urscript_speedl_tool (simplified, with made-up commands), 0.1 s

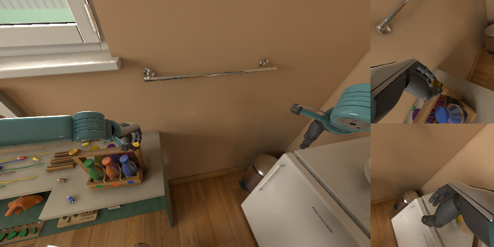R 392 352 290, 0 100 0, 74 0 67, 40, tips 15 20 124, 21 74 126, 4 74 125. L -199 445 346, 0 100 0, -25 0 -97, 16, tips 20 -31 124, 20 -65 125, 4 -60 123. Base. Camera 643, 0 69 73, 100 0 0

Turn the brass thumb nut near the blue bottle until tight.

right: speedl(in_tool([0.000, 0.000, 0.000, 0.00, 0.00, 0.00]), a=5)
right: rq_move(149)
right: set_thumb([0.000, 0.000, 0.000])
right: set_index([0.000, 0.000, 0.000])
right: set_middle([0.000, 0.000, 0.000])
left: speedl(in_tool([0.000, 0.000, 0.000, 0.00, 0.00, 0.00]), a=5)
left: rq_move(252)
left: set_thumb([0.000, 0.000, 0.000])
left: set_index([0.000, 0.000, 0.000])
left: set_middle([0.000, 0.000, 0.000])
set_base([0.000, 0.000, 0.00])
